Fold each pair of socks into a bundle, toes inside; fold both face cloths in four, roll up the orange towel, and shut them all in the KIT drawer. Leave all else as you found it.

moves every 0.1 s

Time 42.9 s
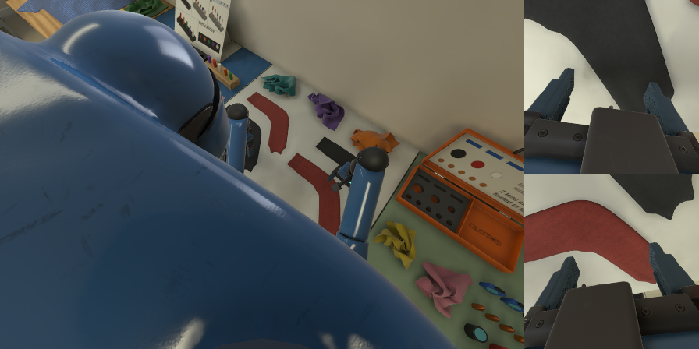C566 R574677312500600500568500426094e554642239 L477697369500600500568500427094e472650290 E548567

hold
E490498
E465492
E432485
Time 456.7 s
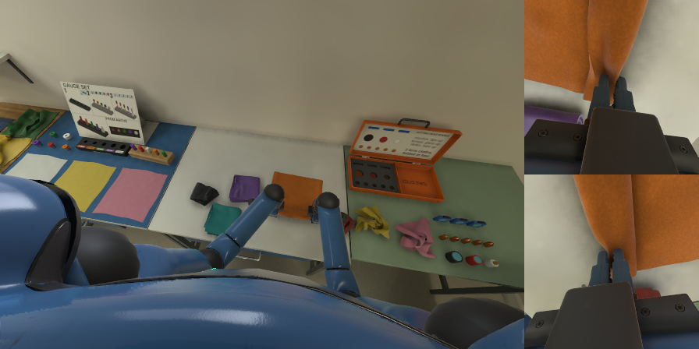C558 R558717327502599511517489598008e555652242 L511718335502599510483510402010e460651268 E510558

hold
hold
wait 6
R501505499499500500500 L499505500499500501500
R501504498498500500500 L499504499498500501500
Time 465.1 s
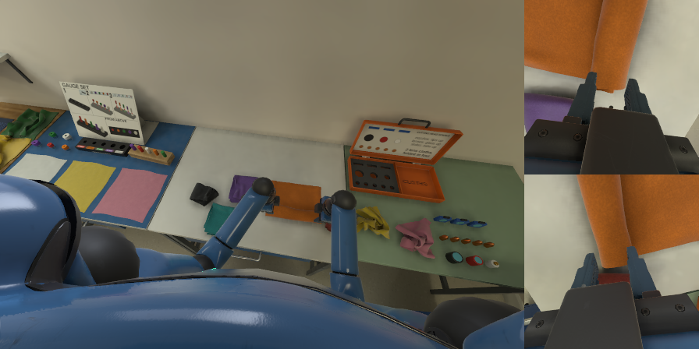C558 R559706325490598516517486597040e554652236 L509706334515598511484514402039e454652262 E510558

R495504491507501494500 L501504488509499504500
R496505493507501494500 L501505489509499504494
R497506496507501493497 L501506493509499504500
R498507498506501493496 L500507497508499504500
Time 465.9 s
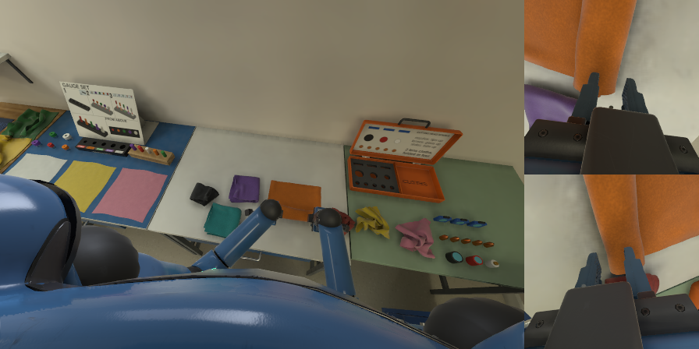C558 R557713322505595531516468594033e554652224 L509713330505595530484531406033e450652256 E510558

R500513504 L501512504
R501512505 L501512505
R501509505 L501510505
R500506504 L501506503
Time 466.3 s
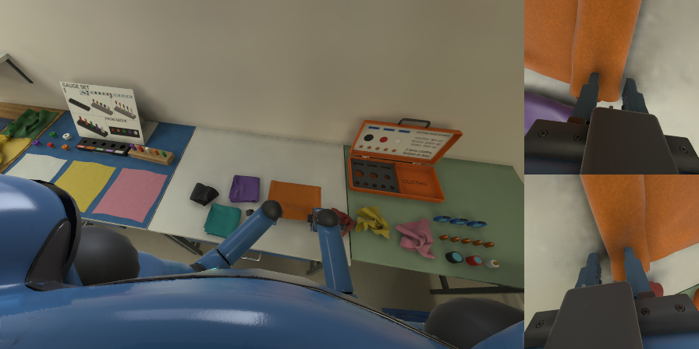C558 R557718324505595531516468593033e554652227 L510718332505595530484531406033e452652257 E510558

L500502502
R501502500
L500501500
hold
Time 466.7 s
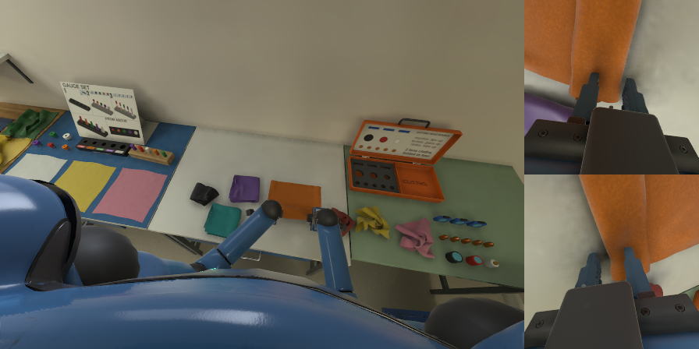C558 R557718325505595532516468593033e554652227 L510718332505595531484531406033e452652258 E510558

R500502500499501500497 L500501501500500500497
L500501501499500500500
R501501501498500500492 L500500502498500500492
R501500502497500501500 L500500503497500500500
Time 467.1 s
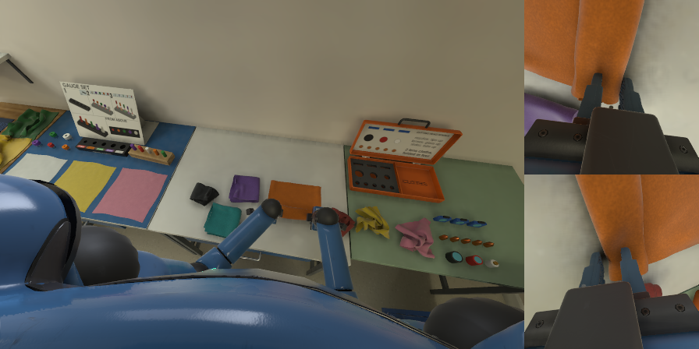C558 R557718326505595530516469594025e554652228 L510718333506595529484530406025e452652258 E510558

R501501502496500501495 L500500503496500501493
R501501502496500500500 L501500503496500501500
R501501502496500500492 L501500502497500501494
R501501502496500501500 L500500503497500501500
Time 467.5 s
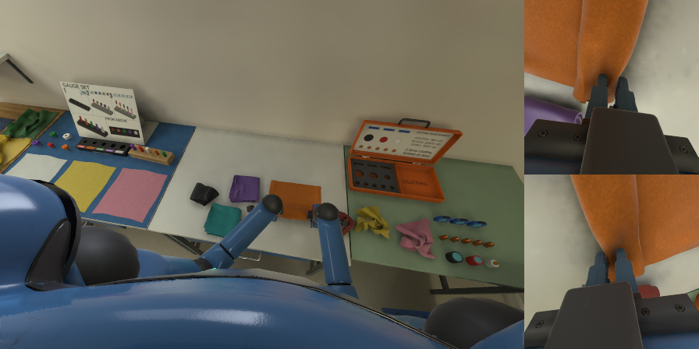C558 R558718326505597526517474595014e554652232 L510718334504597524484525404014e454652261 E510558

R501501501495500501495 L500500503496500501495
R501501502496500500500 L500500502496500501500
R501502502496500500494 L501500502497500500497
R501501502496500501495 L501500503497500500500
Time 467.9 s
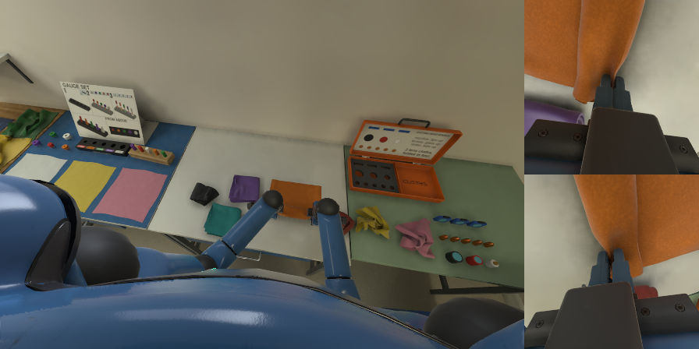C558 R558717327504598520517479596008e555652236 L511718335504598519484520403005e456651263 E510558

R501502501496500501500 L500500503497500501500
R501503501497500500500 L500500502497500501500
R501503501497500500500 L500501502498500501500
L500501501499500501490
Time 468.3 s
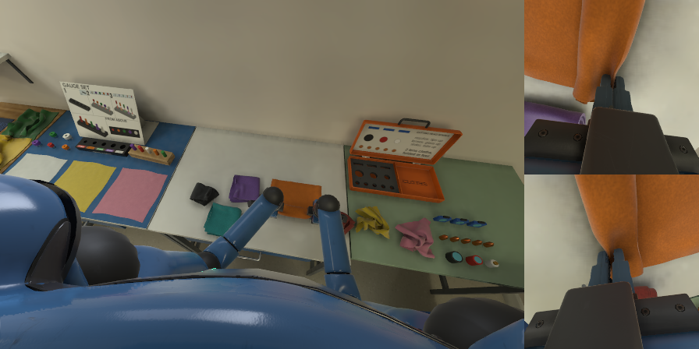C558 R558717328503599517517483597008e555652239 L511717335503599516484516403004e458651265 E510558

hold
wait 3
R501502499498500500500 L500501500499500500500
R501502497497500500500 L500500499497500500500
R500501495496500500500 L499499496496500501500
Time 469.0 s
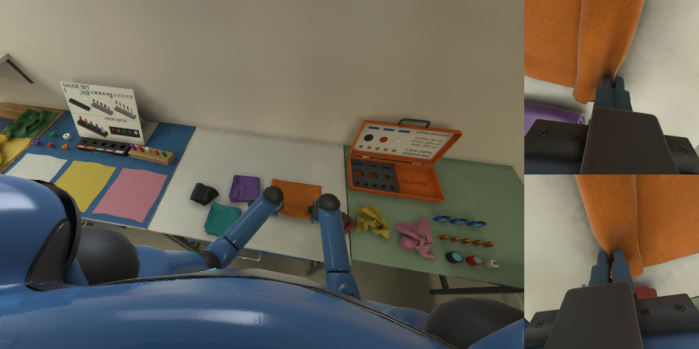C558 R558717328502599515517485597009e555652239 L511717335503599514484514402004e458651266 E510558

R500499493494500501500 L499498494495500501500
R499499490493500501500 L499498491494500501500
R498500487494500501500 L498498489494500502500
R498500484496500500500 L497499486496500501500
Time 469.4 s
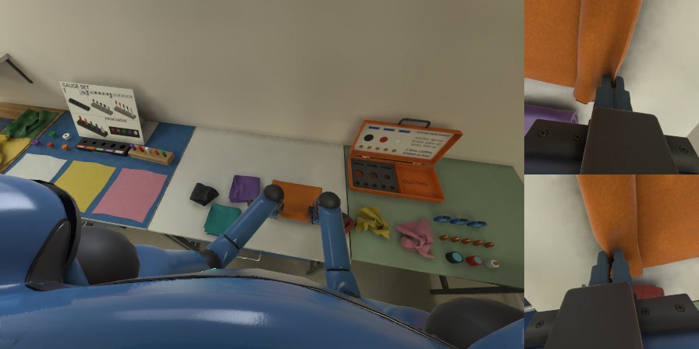C558 R557716324501600508517492598008e554652240 L510717332502600507484507402004e458651266 E510558

R498501483497500500500 L497499484497500500500
R497502483 L497500484
R497501484498500500500 L497500486
R499501488497500500500 L498500490498500501500
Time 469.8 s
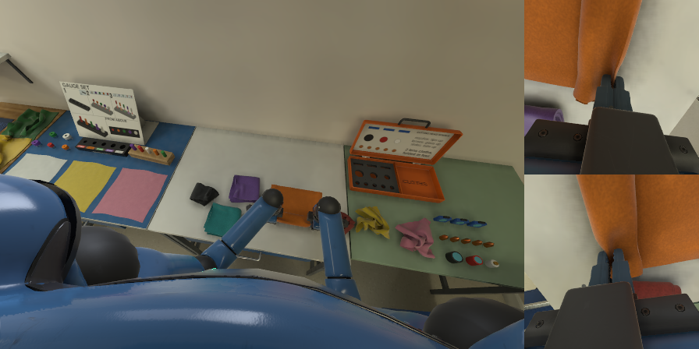C558 R556716317501600505518495598008e554652235 L509716325501600504484504401004e456652262 E510558

R500500493496500501500 L499498495496500501500
R500498497493499501500 L500496498492501501500
R500495499490499501500 L500494500490500502500
R500493500488500502500 L500493502489500502500
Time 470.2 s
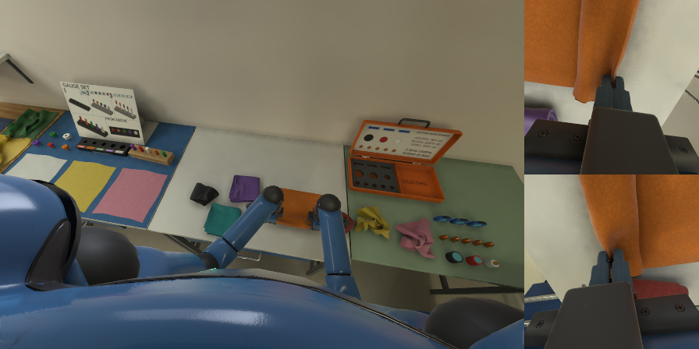C558 R556714316500600495517505598008e554652239 L508715323499600494483494402004e458651265 E510558

R500493501488500502500 L500492502489500502500
R501493503489500502500 L500492504489500502500
R501492505490500502500 L501492505489500502500
R502494506490500502500 L501494506490500502500
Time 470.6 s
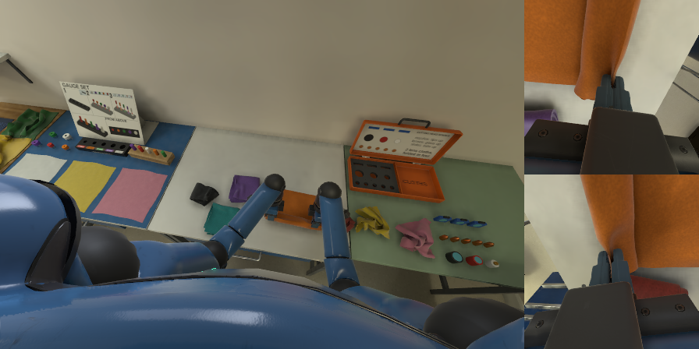C558 R556711317496598479517522596007e555651250 L509711325497597478484478404004e463649274 E510558

R502496507490500502500 L501496506490500502500
R501498508490500501500 L501497507490500502500
R501499509491500501500 L501498509491500502500
R501499508493500501500 L501499508493500502500
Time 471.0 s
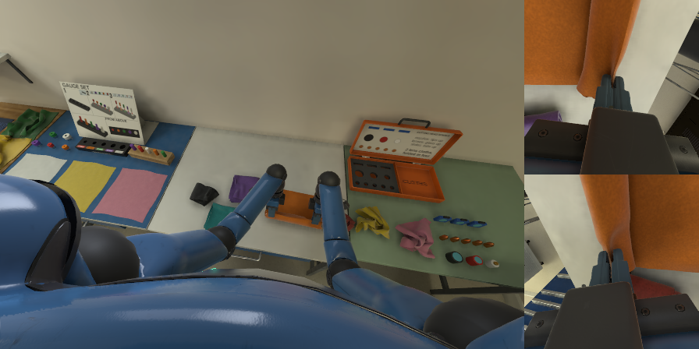C558 R556710320494593464516536592007e556648262 L509710328494593464485464408004e468645283 E510558

R502499507495500501500 L501499506494500501500
R501499504497500501500 L501499504496500501500
R500499502498500500500 L500499503498500501500
R500500501 L500499501
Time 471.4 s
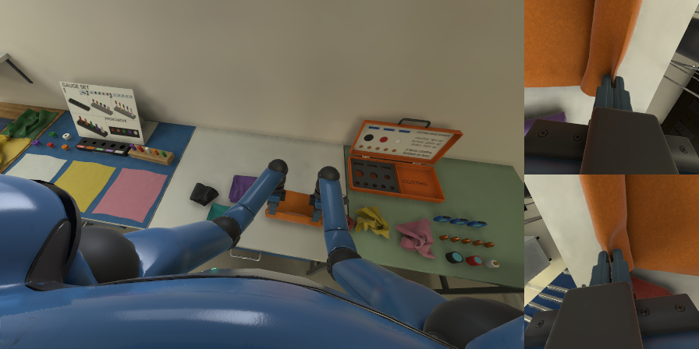C558 R557710322493591459516542589007e556646267 L510710330493591458485458411004e471642289 E510558

hold
hold
hold
R501499501 L500500501
R501500503499500500500 L500500503499500500500
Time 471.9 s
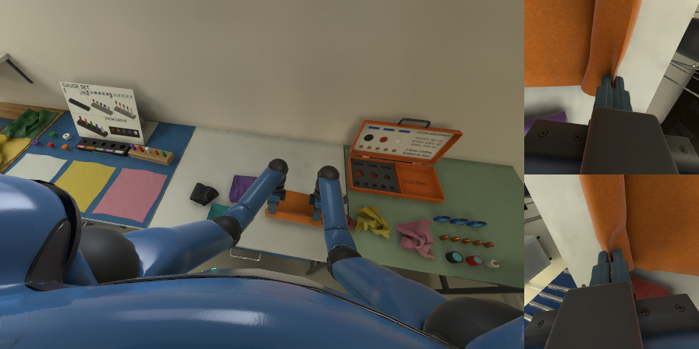C558 R557710323493591459516542589007e556646268 L510710331493591458485458411004e471642289 E510558

R501500505 L501500506
R501501507499500500500 L502500509498500500500
R501502507499500501500 L502501510
R502502507498500501500 L501502509499500500500
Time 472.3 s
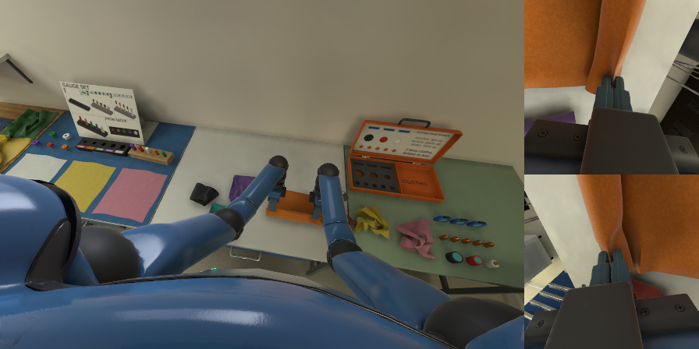C558 R557711326493590457515543589007e557644272 L510710334493590456485456411004e473639294 E510558

R502502507 L501502509499500500500
R501502507 L501502509
R501503507 L501503508
R501504507 L501504508
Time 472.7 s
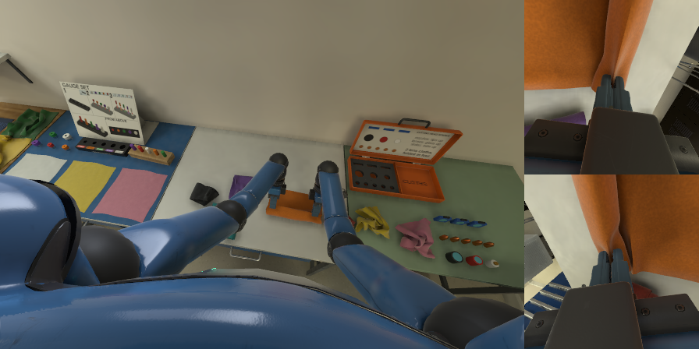C558 R558712329492589456515545588007e557642277 L511712338493589456485455412004e475636298 E510558

R501505507501500500500 L502505508
R501506506 L502506508
R501505504501500499500 L501505505501500500500
R501504503 L500503503
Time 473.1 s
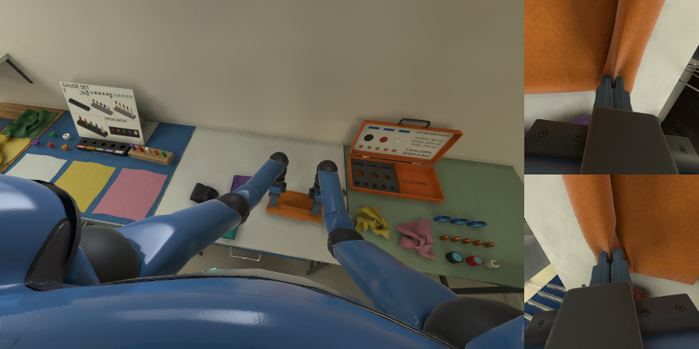C558 R558714331493590457516544589007e557641280 L512714341493590457485456411004e477632303 E510558

R500502501501500500500
hold
hold
hold
R501501502501500500505 L501501502501500500510
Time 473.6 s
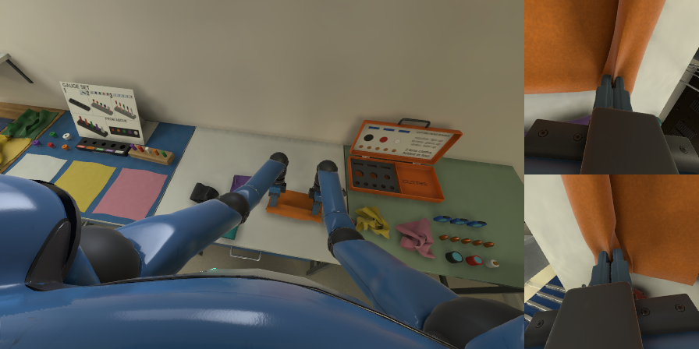C558 R559714332493590457516543589007e557640280 L512714341493590457485456411004e478632303 E510558

R501501504502500500517 L501501504502500500520
R501500506504500500500 L501501506503500499500
R502500509507500500524 L501500509505500498527
R503498509509501501500 L500498509507499497500
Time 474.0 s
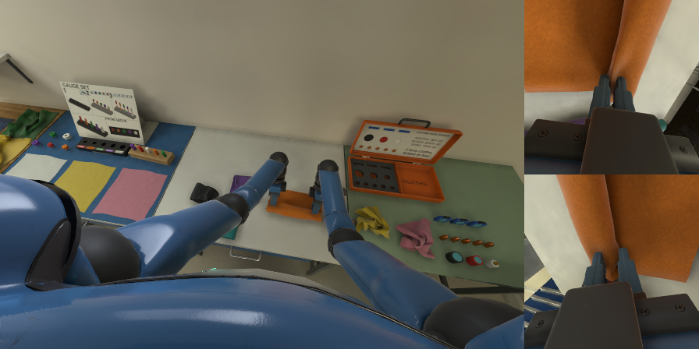C558 R559714334493592461516539591020e558641279 L512714344494592461485460410009e477633302 E510558

R503495507510502502506 L499495508509499495517
R502492505511501502500 L499492505509499494500
R502490501510501501500 L499490502509499495500
R501489498510501501500 L498489499510499495500
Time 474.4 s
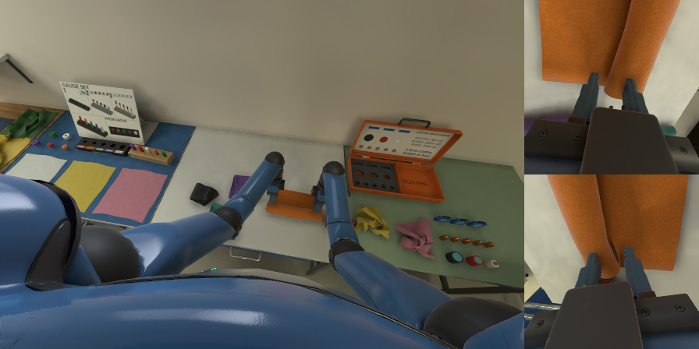C558 R560711337490597477517524596033e558645271 L512711347502597475484475404033e471640293 E510558

R500489497511501501504 L498489497510499495504
R500490496510500501500 L498490496509500496500
R500492495509500501500 L498493495508500496500
R500495494509500501500 L498495494508500496500
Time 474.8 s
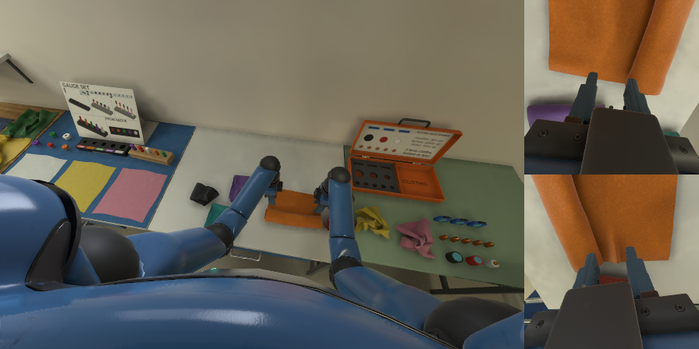C558 R560707335488599493517509598037e557649260 L511707345509599489483491402037e465646283 E510558

R500496492509500501500 L498496493508500497500
R499497490508500501500 L498497491507500497500
R499497489508500500503 L498497489507500497503
R499498489507500500500 L497498489507500497500
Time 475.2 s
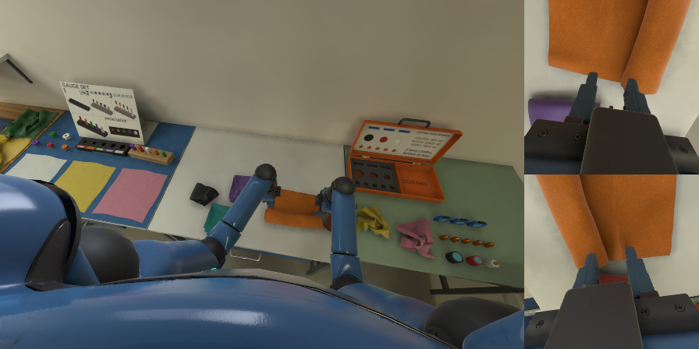C558 R560705331487599506517496598037e556651248 L510705341514599500483503402037e460649273 E510558

R499499490506500501500 L497499490506500497500
R499499493504500501500 L498499493503500498500
R499500496502500500500 L499500496502500499500
hold
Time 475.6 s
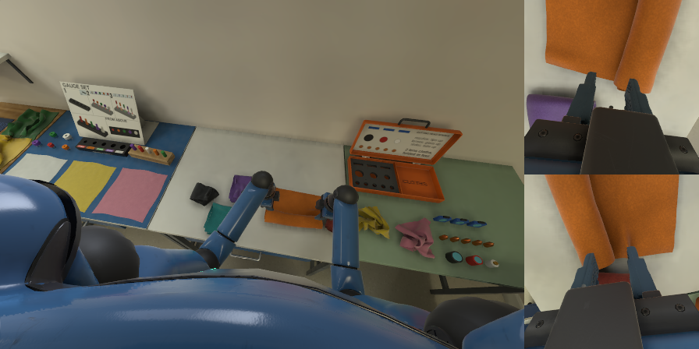C558 R560705328487598513517490598040e555652242 L509705338517598507483510402040e456651267 E510558

R500500499
hold
hold
R500500500
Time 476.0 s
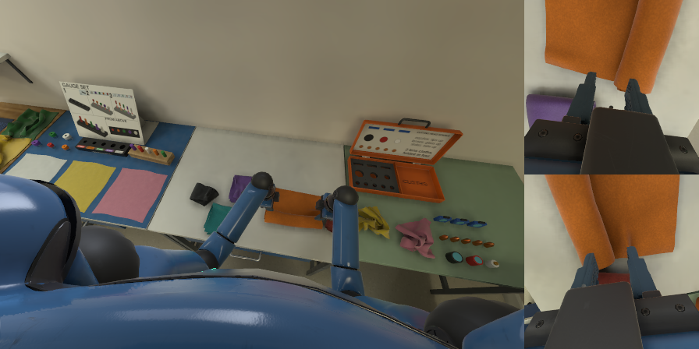C558 R560705328487598513517490598040e555652241 L509705338517598507483510402040e456651266 E510558

R500500500501500500500
hold
hold
hold
R500499500 L500499500
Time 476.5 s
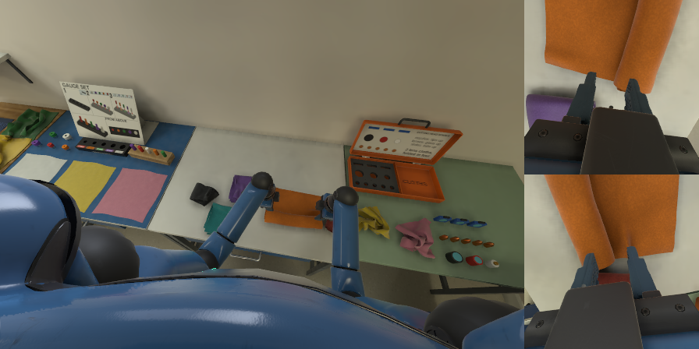C558 R560705328487598513517489598040e555652241 L509705338517598507483510402040e456651266 E510558

Re500505501 Le500505500
Re500510502 Le500510500
Re500514502 Le500514501
Re500514502 Le501514501
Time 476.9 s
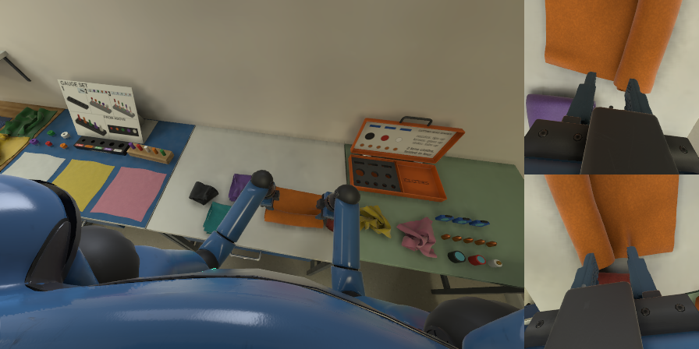C558 R560702328487598513517489598040e555653241 L509702338517598507483510402040e456652267 E510558

R500500500e500512502 Le501512501
Re500507502 L500500500
hold
hold
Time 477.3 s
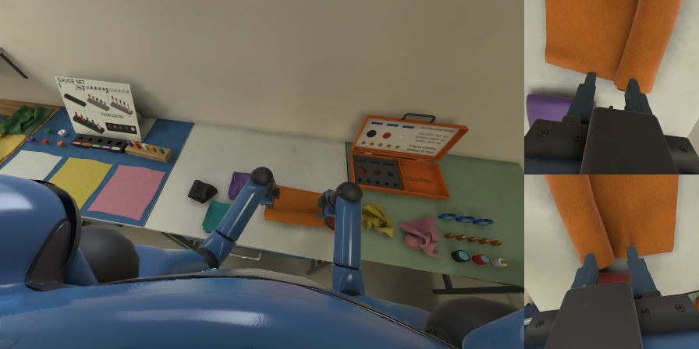C558 R560697328487598513517489598040e555652242 L509698338517598507483510402040e456651267 E510558

R500500501499500500500 L501500501
R500500503 L503500503500500501500
R501501507499500499500 L505500506499500502500
R502501511498500498500 L506500509499500502500
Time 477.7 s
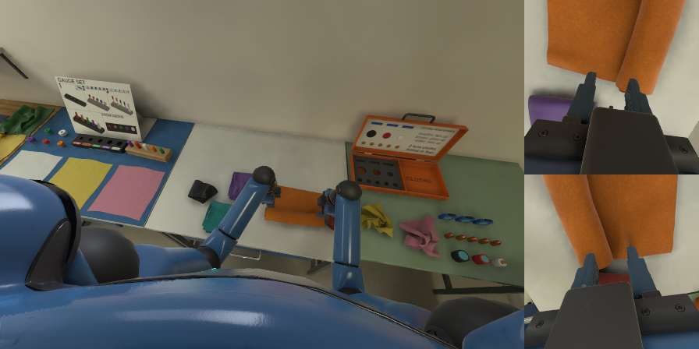C558 R560698329487598512517490598040e556652244 L510698340516599507483509402040e458650269 E510558

R503501514498500497500 L508501512499500503500
R504501515498500497500 L509502514499500503500
R504502516497501497500 L509502515498500504500
R504502516497501497497 L508502515498500504497
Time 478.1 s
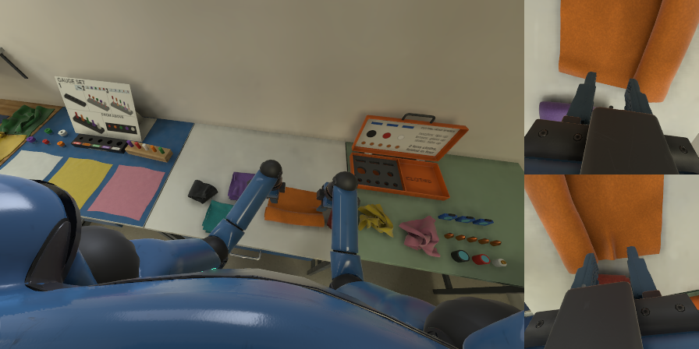C558 R562699336492599508517493598040e557651252 L514699346511599504483506402040e463648277 E510558

R503503515497500497500 L508503515499500504500
R503504515497500497500 L507504514499499504500
R503504514497500497500 L506503514498499504500
R503504514497500497500 L505503514498500504500
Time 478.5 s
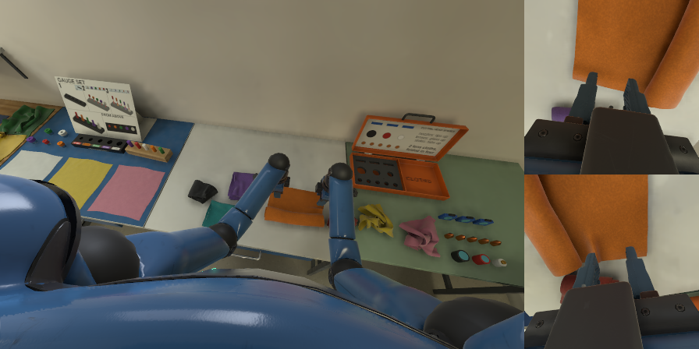C558 R563700343496600503517497598037e557648261 L517700352505600502483502401037e469644285 E510558

R503504514497500497500 L504504514499500503500
R503504514497500497500 L503505514499500503500
R504506515497500499500 L503507515497500503500
R503508515496500500500 L503508515496500501500
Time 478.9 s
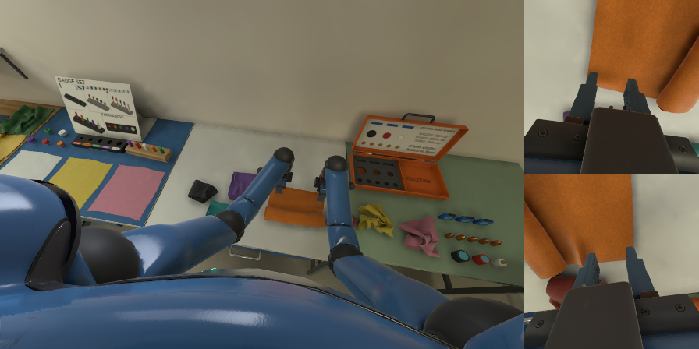C558 R565703349500600498517502599037e558645271 L519703359499600498483498401037e475639293 E510558

R503511514496500501500 L503510514496500500500
R502512512496500501500 L502512512496500501500
R501513507497500500500 L501513507497500501500
R500513502498500500500 L500513502498500500500
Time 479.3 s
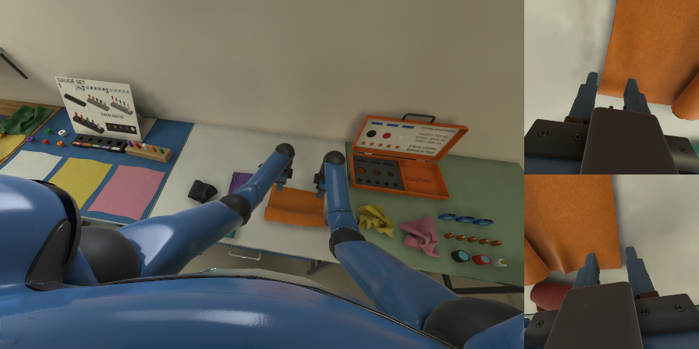C558 R565708354499600492517508598037e558640279 L519708363498600492483492402037e479632302 E510558

R500513499 L500512499
R500510499 L500510499
R500507499 L499508499
R500505499 L500505499
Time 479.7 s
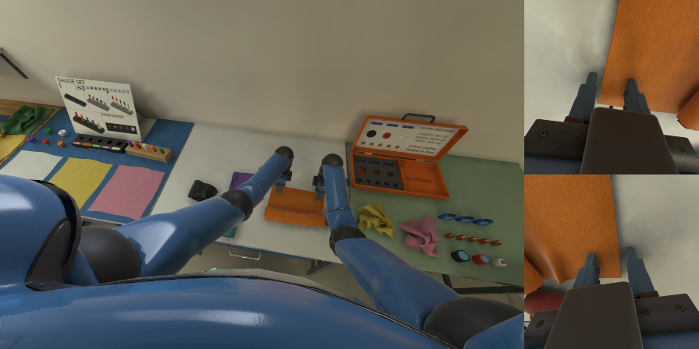C558 R565713354499600491517509598037e559640281 L519713364499600491483491402037e480630304 E510558

hold
hold
R500502499499500500497 L500502499499500500497
R499502498499500500492 L500502498499500500492
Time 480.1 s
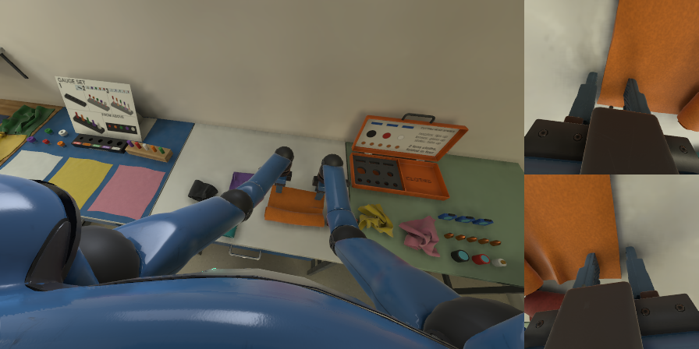C558 R566713354499600491517509598037e559640281 L520713364499600491483491402037e480630305 E510558

R499502496498500500500 L500502497498500500500
R499502495498500501487 L499502495498500500487
R499503494497500501500 L499502495498500500500
R499502495497500500490 L499502495497500501493
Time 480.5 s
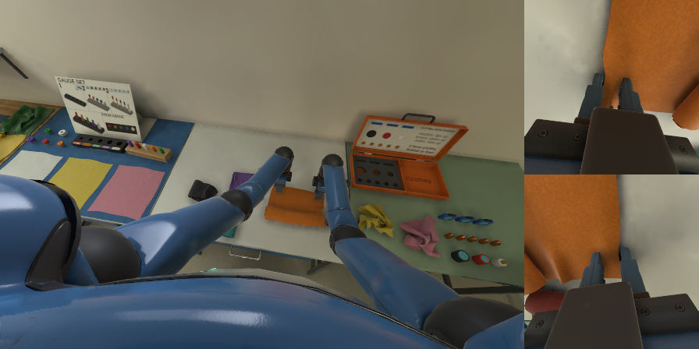C558 R565713353498599489517512598019e559640281 L520713362498599489483489402019e480630304 E510558

R499502495497500500500 L499502496
R500502496498500501496 L499502497498500500495
R500502496498500501500 L499502496498500500500
R500502496498500500496 L499502497498500501495
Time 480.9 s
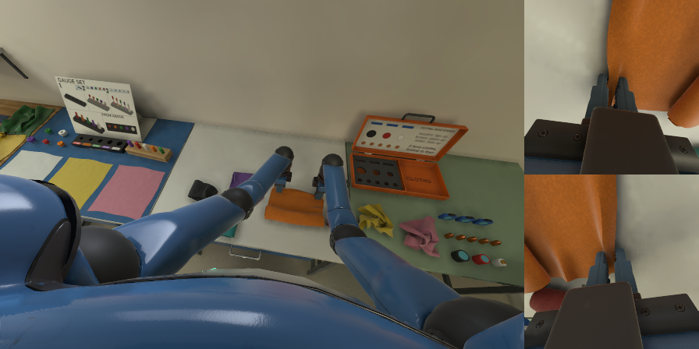C558 R565713352497599486517515597009e559639282 L519713361498599486483485402009e480629305 E510558

R500502496497500500500 L498502497498500501500
R500502497498500500497 L498502497498500501497
R500502497498500500500 L499502497498500501500
R500502497498500500500 L499502497498500500500
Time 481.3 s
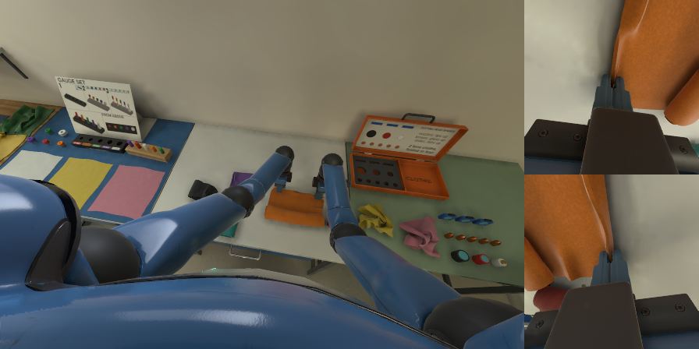C558 R565713351497598483517517597005e559639283 L519713360497599483484483403005e481628306 E510558

R500502497498500500500 L498502497498500500500
R500502497498500500500
R500502497499500500490 L498502498499500501490
hold
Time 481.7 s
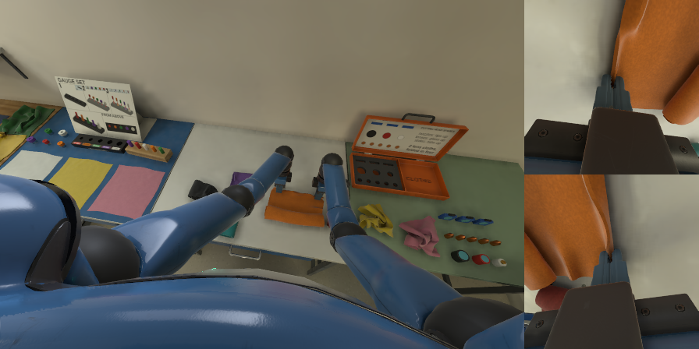C558 R564713350496598482517519597004e559639283 L519713360498598482484481403004e481627307 E510558

hold
L499502499
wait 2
R501501499 L499501499
R501500500 L499500499
R501499501 L498499499
R501497501 L498497499
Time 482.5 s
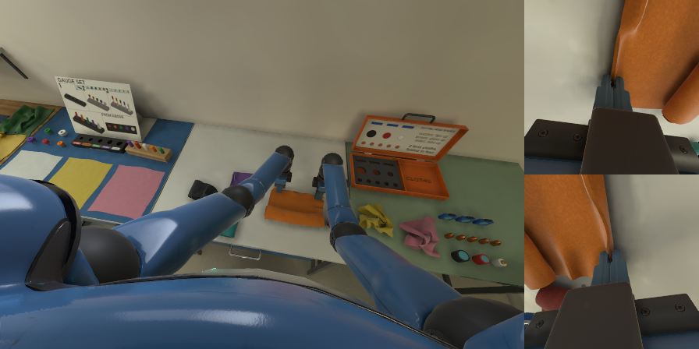C558 R564713350496598481517519597004e559638283 L519713359497598481484481403004e481628306 E510558

R501494502 L499494499
R501491502501500499500 L499491499501501500500
R501489502 L499490499
R500489501501500500500 L498489498501500500500
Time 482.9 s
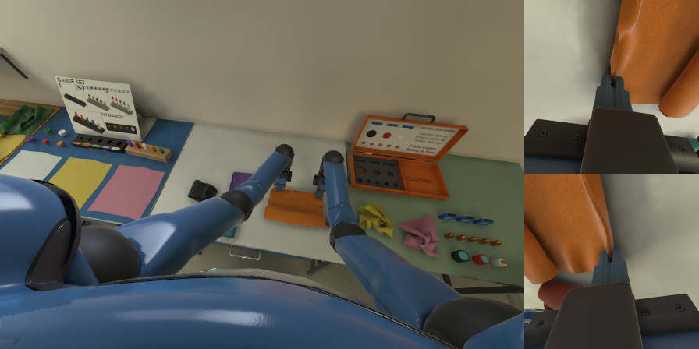C558 R565709351497598482517518597004e559639283 L519709359497598482483482403004e479630304 E510558

R500487500502500500500 L498488498
R500486498502500499500 L498487497502500500500
R499486495502500499500 L499486495503500500500
R498485493502500499500 L498486493503500500500
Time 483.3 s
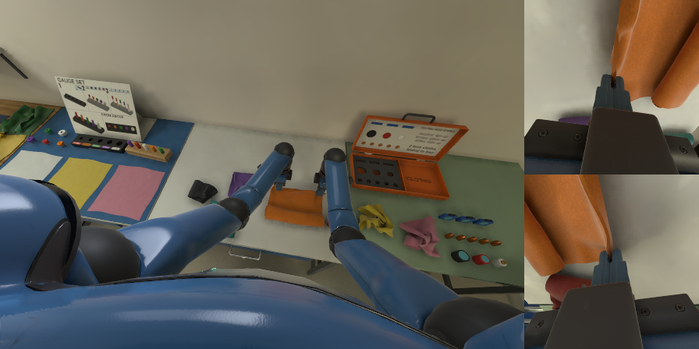C558 R564703350497599486517515597004e558641279 L518704357498599486483486402004e477635299 E510558

R498486492503500499500 L497486493503500500500
R499486492503500499500 L497487493503500500500
R498487491503500499500 L498488492503501500500
R498487491504499499500 L498488491504501500500
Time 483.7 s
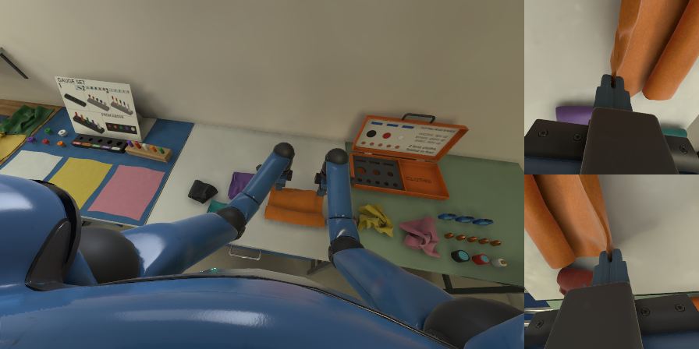C558 R563697347498600490518510598004e558644273 L517698354498600490483490402004e474639293 E510558

R498488489504499499500 L497488490504500499500
R497489488504500500500 L497488489504500499500
R497490488504500499500 L497490489504500500500
R498491488504500499500 L497492488505500500500
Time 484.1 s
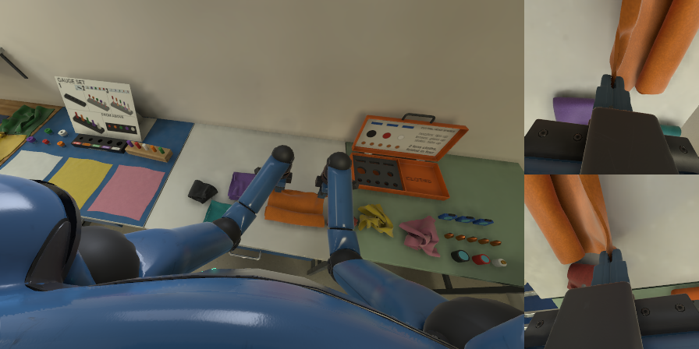C558 R562692342499600497518503598004e557647266 L516693350500600497483497401004e471643287 E510558

R497492487505500499500 L497493488505500499500
R497494487505500499500 L496494488505500499500
R497495487506500499500 L496495487505500499500
R497495486506500499500 L496495486506500499500
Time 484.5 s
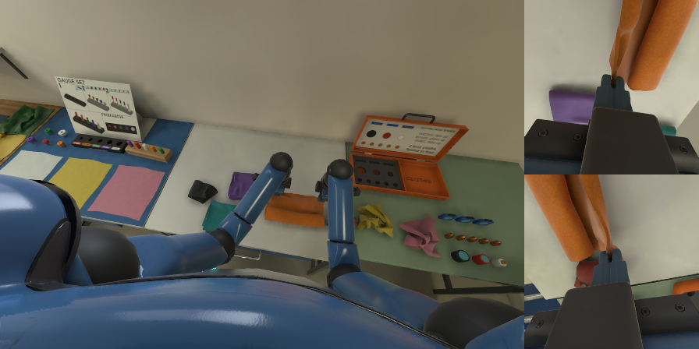C558 R561689336501600505518495598004e556650256 L515690344501600504483504402004e467647279 E510558

R497495485506500499500 L496496486506500500500
R497496486506500499500 L497497486506500500500
R497498486506500498500 L497498487506500499500
R497499486506500498500 L496499487506500499500
